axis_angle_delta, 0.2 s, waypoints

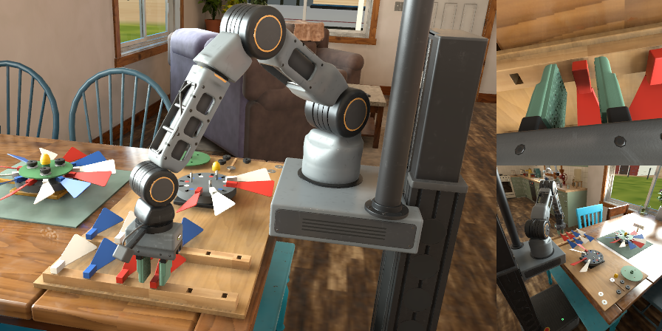R 378 355 823, 0 4 -100, 100 0 0, 30. Base. Camera 78 1111 1353, 15 -92 -35, -98 -18 4

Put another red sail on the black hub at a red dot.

position: 0.1 0.0 -1.1; rotation: 0.60 -0.80 0.00 0.7; gripper: 0.0
base: 0.0 0.0 0.0
